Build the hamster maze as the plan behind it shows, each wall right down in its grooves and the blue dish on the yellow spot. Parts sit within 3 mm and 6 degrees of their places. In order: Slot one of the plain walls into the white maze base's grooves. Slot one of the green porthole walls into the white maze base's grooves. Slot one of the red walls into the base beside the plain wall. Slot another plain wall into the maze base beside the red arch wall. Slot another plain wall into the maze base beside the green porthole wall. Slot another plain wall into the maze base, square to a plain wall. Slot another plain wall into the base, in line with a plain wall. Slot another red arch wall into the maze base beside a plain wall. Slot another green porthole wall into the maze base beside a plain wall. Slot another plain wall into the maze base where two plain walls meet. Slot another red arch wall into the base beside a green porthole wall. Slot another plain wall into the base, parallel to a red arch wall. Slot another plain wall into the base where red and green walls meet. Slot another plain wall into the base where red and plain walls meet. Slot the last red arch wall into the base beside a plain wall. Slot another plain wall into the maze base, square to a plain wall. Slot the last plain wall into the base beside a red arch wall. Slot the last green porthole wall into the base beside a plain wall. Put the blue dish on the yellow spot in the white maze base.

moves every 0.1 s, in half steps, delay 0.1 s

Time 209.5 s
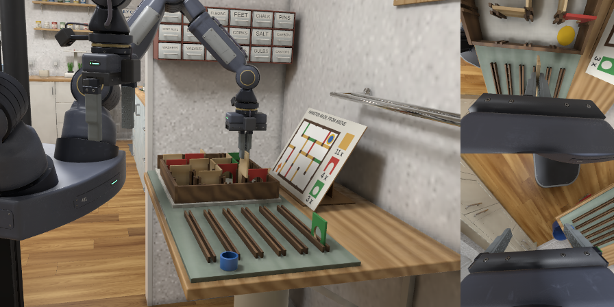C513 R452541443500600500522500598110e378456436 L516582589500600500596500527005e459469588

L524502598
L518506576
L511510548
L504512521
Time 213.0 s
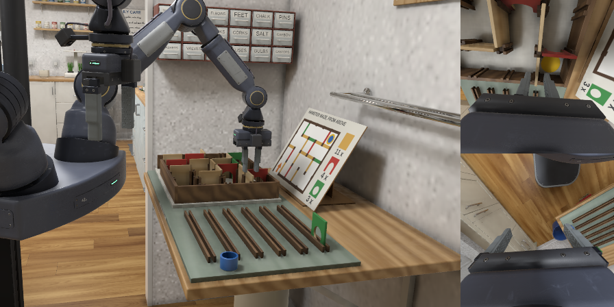C513 R452541444500600500522500598110e378456436 L521596600500600500596500527027e468480594

L541486411
L548494398
L547496397
L547498393
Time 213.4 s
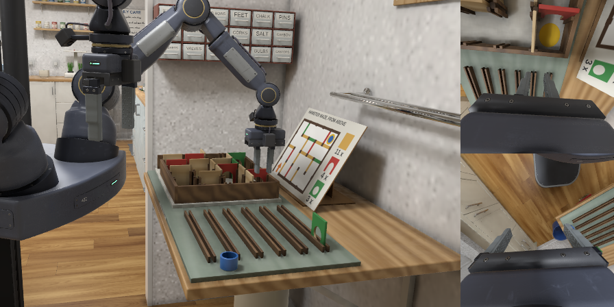C513 R452541443500600500522500598110e378456436 L531594580499600500596501527027e474482584

L548498396
L549498394
L549498394
L549498394
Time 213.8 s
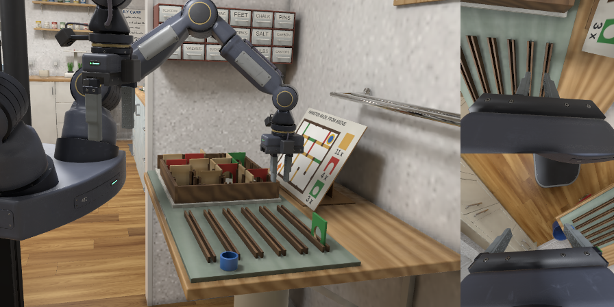C513 R452541443500600500522500598110e378456436 L541594558499600500596501527027e481487571

L549498394
L548500396
L547502397
L547506397
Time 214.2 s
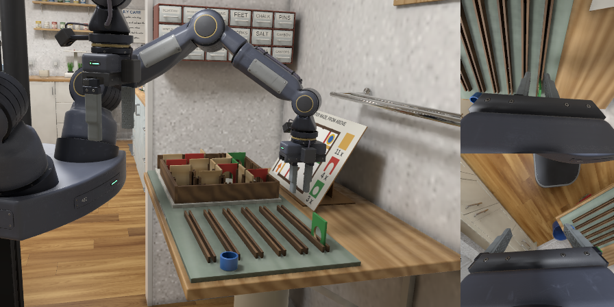C513 R452541443500600500522500598110e378456436 L551594535499600500596501527027e487497557

L542516409
L533534429
L521548457
L508554479
